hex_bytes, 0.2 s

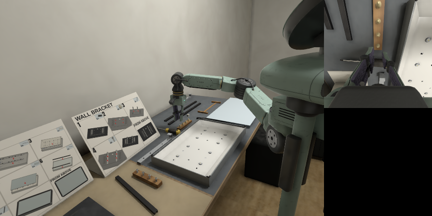R 62 467 1089, -3 100 1, 80 3 -59, 21. Base. Camera 548, -3 34 94, 100 9 0

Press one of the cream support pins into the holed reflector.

8447ED8517DC7FF81ED33800800800
